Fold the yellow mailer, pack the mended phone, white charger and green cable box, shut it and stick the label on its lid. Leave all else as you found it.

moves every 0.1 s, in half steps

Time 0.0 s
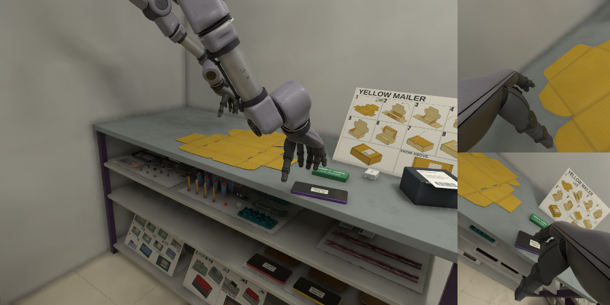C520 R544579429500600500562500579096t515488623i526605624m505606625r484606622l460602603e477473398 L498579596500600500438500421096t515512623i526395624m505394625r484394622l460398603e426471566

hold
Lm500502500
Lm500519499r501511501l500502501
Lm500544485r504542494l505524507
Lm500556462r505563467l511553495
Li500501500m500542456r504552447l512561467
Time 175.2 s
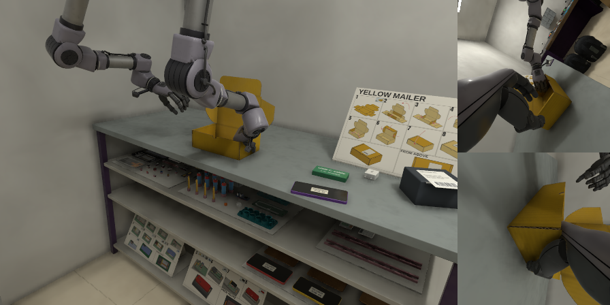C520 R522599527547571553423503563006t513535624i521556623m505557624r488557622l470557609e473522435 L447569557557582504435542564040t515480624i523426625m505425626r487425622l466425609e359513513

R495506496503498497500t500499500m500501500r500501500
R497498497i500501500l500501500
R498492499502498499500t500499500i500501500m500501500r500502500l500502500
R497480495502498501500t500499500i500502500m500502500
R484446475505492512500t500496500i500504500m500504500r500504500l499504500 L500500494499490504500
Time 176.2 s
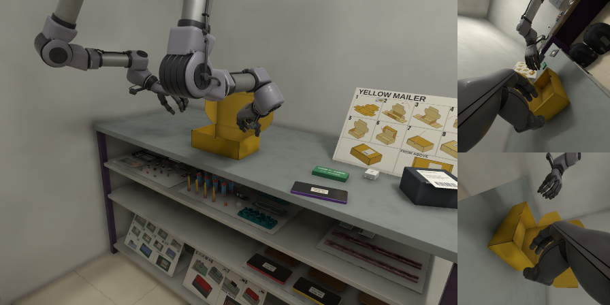C520 R522575509526583549431481570042t514519624i523577625m505575625r487575622l466574610e476519412 L446568554547588511420537547040t515480624i523426625m505425626r487425622l466425609e356511503

R568472407468556531500t501488500i501513500m500511500r499512500l497513500 L498498485495474511500
R573482404473556530500t500488500i501512500m500511500r499512500l498511499 L498498485497474512500
R578498402480554526500t500488500i501511500m500511500r499512500l498509498 L501498484497474512500
R579512400486552521500t500488500i501511500m500512500r499511500l498509497 L501498484497476512500
R576520401489550518500t500488500m500512500r499511500l498509496 L499498487497476512500
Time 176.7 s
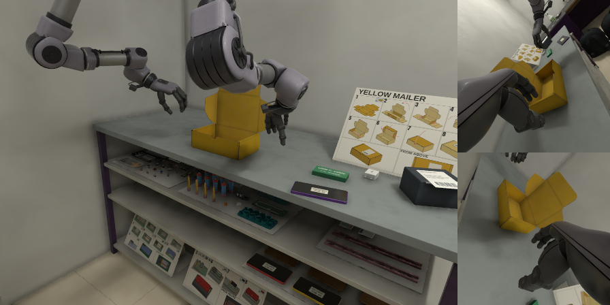C520 R541572482518597517478487597079t515501624i525597625m505593625r485594622l462592608e494508388 L445567550534593516408529524040t515480624i523426625m505425626r487425622l466425609e359512488

R578522402491550518500 L499496487497474512500
R581522398491550518500i500503500 L500498485497474512500
R582522396491550518500i500501500 L498498485497474512500
R579522398491550518500i500499500 L498496485495474511500
R572520406491548516500 L499496487495476511500
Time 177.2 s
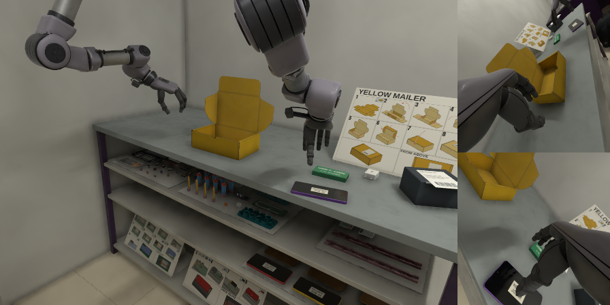C520 R562578456504600503524496597094t515492624i525601625m505601625r484601622l462595607e515490373 L444566546520596518402520500040t515480624i523426625m505425626r487425622l466425609e370512472

R548512441493530510500 L500498492498486508500
R519504478
R501504498
hold
hold
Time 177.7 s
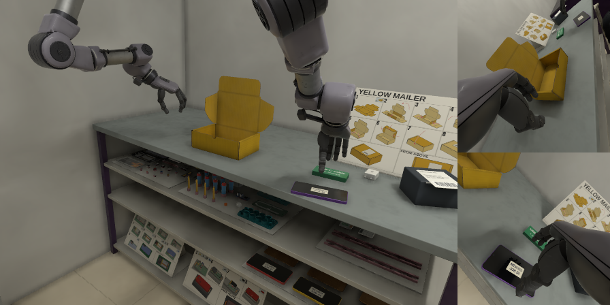C520 R568579448500600500537500593094t515492624i525600625m505601625r484601622l462595607e519485372 L444566545516597519402517494040t515480624i523426625m505425626r487425622l466425609e375511467

hold
L502502501
L504502501
L504500501
hold
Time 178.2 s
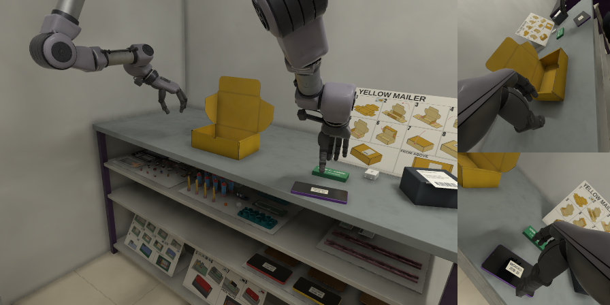C520 R568579448500600499537501593094t515492624i525600625m505601625r484601622l462595607e519485372 L444566545516597519402517494040t515480624i523426625m505425626r487425622l466425609e376512467

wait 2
Ri500501500
Rt500499500i500502500m500501500r501493500l500502499
Rt500497499i500503499m500503500r503464493l504483504
Rt500496499i500504499m500504500r504444471l510453493
Rm500504500r503451452l511444466
Rr501475453l507462451
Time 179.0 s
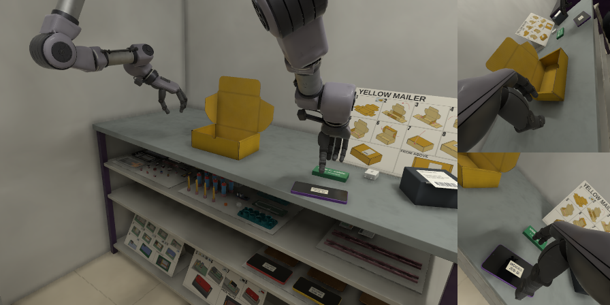C520 R568579448500600499537500593096t515489623i526605624m505605625r489546595l472548601e519485372 L444566545516597519402517494040t515480624i523426625m505425626r487425622l466425609e376512467

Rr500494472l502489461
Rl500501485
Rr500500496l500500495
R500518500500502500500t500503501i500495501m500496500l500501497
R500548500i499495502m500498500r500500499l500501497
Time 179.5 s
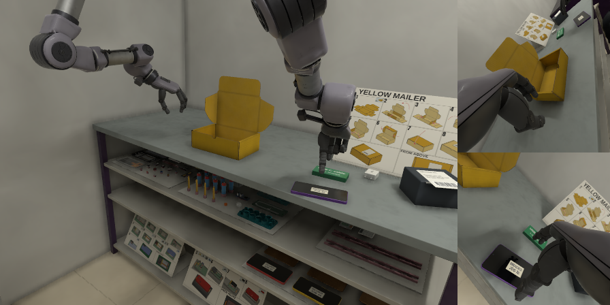C520 R568580448500600499537501593096t515488623i526605624m505605625r489540566l473537561e518487373 L445566545516597519402517494040t515480624i523426625m505425626r487425622l466425609e376512467

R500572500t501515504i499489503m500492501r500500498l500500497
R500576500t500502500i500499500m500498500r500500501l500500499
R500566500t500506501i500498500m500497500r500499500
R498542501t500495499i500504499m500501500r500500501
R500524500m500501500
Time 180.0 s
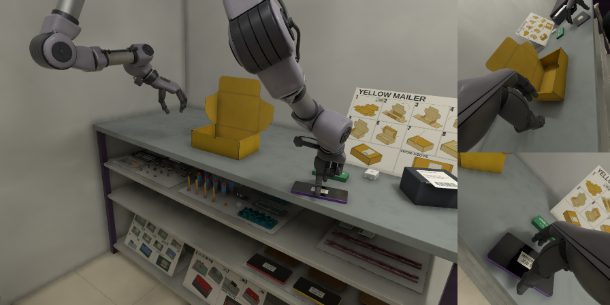C520 R568597448500600500537500593089t515496625i525599626m505600626r489540566l473537559e511501383 L444566545515597519402517494040t515480624i523426625m505425626r487425622l466425609e376512467

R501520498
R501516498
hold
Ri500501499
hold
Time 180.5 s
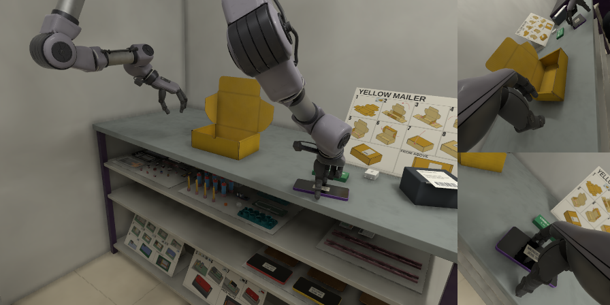C520 R568599448501600502537498593093t515492624i525600626m505601624r489540566l473537559e510502384 L445566545516597519402517494040t515480624i523426625m505425626r487425622l466425609e376512467

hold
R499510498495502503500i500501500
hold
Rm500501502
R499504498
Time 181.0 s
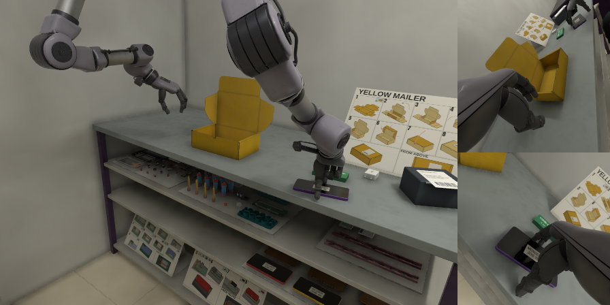C520 R568599448501600502537498593094t515492624i525601625m505601624r489540566l473537559e510502384 L445566545516597519402517494040t515480624i523426625m505425626r487425622l466425609e376512467

R501476496m500502502
R501444496
R502422499m500500499
R500424500m500499499
R499454502
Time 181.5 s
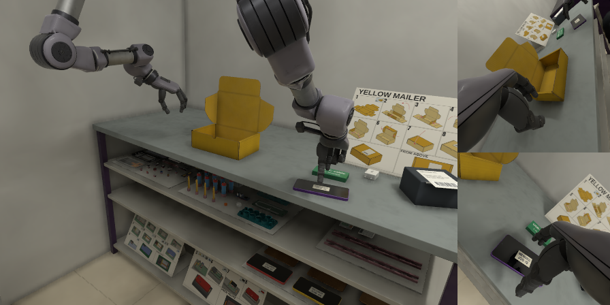C520 R568585448500600499538500593094t515492624i526601625m505602626r489540566l473537559e515491375 L445566545516597518402517494040t515480624i523426625m505425626r487425622l466425609e376512467

R499482502
R498498501
hold
R499504502
R505526510500502500500
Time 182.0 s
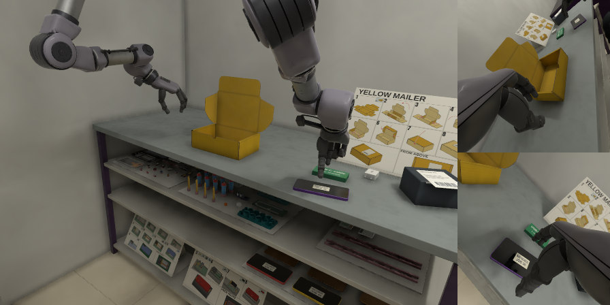C520 R568583448500600499538500593094t515492624i526601625m505601625r489540566l473537559e516490374 L445566545516597519402517494040t515480624i523426625m505425626r487425622l466425609e376512467

R510550517
R510560522502502501500
R511556520502504501500
R507544512
R500528506
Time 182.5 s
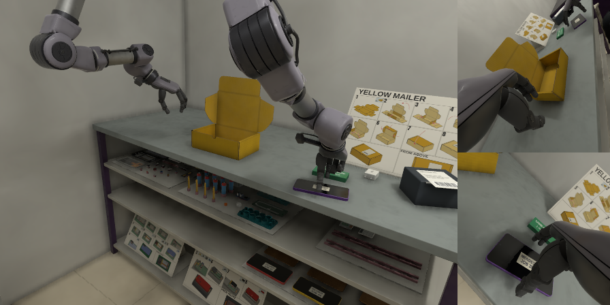C520 R570597453499600501540500592094t515492624i526601625m505601625r489540566l473537559e511503386 L444566545515597519402517494040t515480624i523426625m505425626r487425622l466425609e376512467

R500520500
R501520498
hold
hold
hold
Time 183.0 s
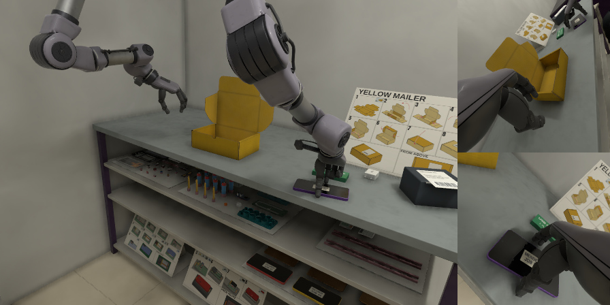C520 R570601453500600501540500592094t515492624i526601625m505601625r489540566l473537559e510505389 L444566545516597519402517494040t515480624i523426625m505425626r487425622l466425609e376512467

hold
Rt500501500i500498500m500498500
Rt500505500i499495500m500495500
Ri499495500
Rt500504500i500495500m500495500
Rt500504500i500495500m500495500
Rt500504500i500495500m500495500
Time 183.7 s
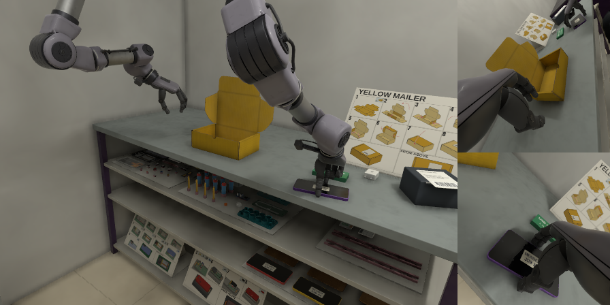C520 R570600453500600500540500592080t515499625i525593625m505595625r489540566l473537559e510505389 L444566545516597519402517494040t515480624i523426625m505425626r487425622l466425609e376512467

R500502500t500504500i500495500m500495500
Rt500504500i500495500m500495500
Rt500499500i500495500m500495500
Ri500495500m500495500
Ri500499500m500495500
Ri500501500m500495500
Rm500495500
Rm500495500
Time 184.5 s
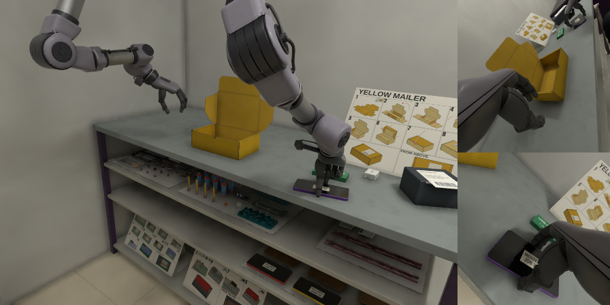C520 R570601453500600501540499592073t515500624i524588625m505587625r489540566l473537559e510505389 L445566545516597519402517494040t515480624i523426625m505425626r487425622l466425609e376512467

Rt500506500i500496500m500497500r500500499
Rt500513501i499493500m500495500r500500497l500500498
Rt500519500i499491500m500492499
Rm500491499r500500497l500500497
Ri499490500m500489499r500500497
Rt501517500l500500498
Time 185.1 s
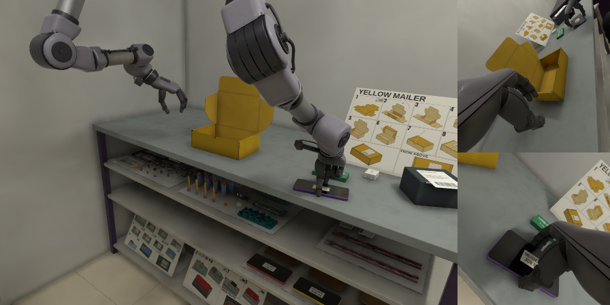C520 R570601453500600501540500592069t515503625i524587625m505587625r489540562l473537556e510505389 L445566545516597519402517494040t515480624i523426625m505425626r487425622l466425609e376512467

Rr500500497l500500498
R500500500m500490499r500501497l500500498
R498492499
R501476498r500501497l500501498
R502440499
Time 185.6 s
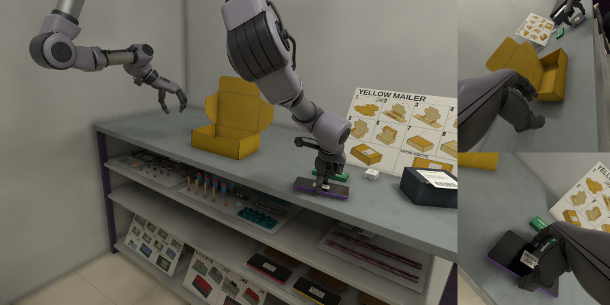C520 R570599452500600500540500592069t515502625i524586625m505586625r488541558l473538554e511504387 L444566545516597519402517494040t515480624i523426625m505425626r487425622l466425609e376512467

R504406499
R502390499r500501499l500501498
R500396500500500500500
R499434504
R499478504
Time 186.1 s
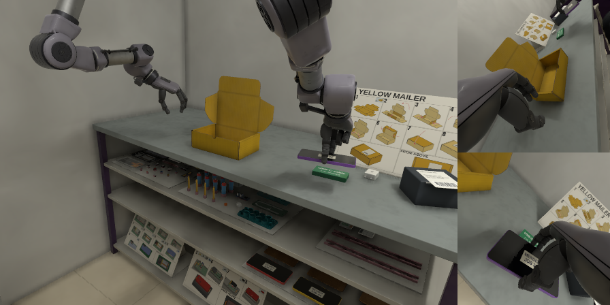C520 R570575452500600500540500592069t515502625i524586626m505586625r488542556l473539551e520486373 L445566545516597518402517494040t515480624i523426625m505425626r487425622l466425609e376512467

Rr500501500l500501500
R500500500
B500501500
B500508504
B499522510
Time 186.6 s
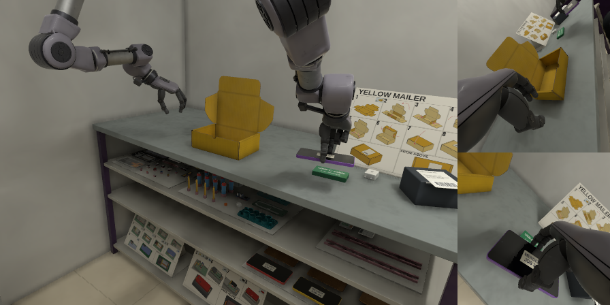C520 R569574454500600500540500592069t515502625i524586626m505586625r488543556l472540551e520485374 L443566546516597519402517493040t515480624i523426625m505425626r487425622l466425609e375512468

B497537517
B496549523
B496556527
B496558527
B496555525
